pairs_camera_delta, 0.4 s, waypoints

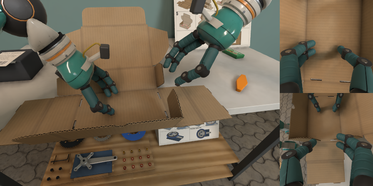R 86 -51 320, -61 65 45, -14 -65 74, 47, tips 0 -32 145, 12 32 146, -12 32 146. L -79 18 357, 45 61 66, 13 68 -72, 52, tips 0 35 145, 12 -34 147, -12 -34 147. Base. Head -8 39. Camera 1045, 0 -78 -63

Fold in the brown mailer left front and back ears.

R: position x=-70 y=+26 z=+18 rotation rx=+4.3 ry=+6.4 rz=-7.3 grip=+5 thumb thumb_x=+0 thumb_y=-3 thumb_z=+0 index index_x=+0 index_y=+2 index_z=+0 middle middle_x=+0 middle_y=+2 middle_z=+0 | L: position x=-40 y=-44 z=-45 rotation rx=-0.1 ry=+0.0 rz=-0.1 grip=+11 thumb thumb_x=+0 thumb_y=+8 thumb_z=+0 index index_x=+0 index_y=-9 index_z=-1 middle middle_x=+0 middle_y=-8 middle_z=+0 | base forward=+0 left=+0 turn_left=+0.0
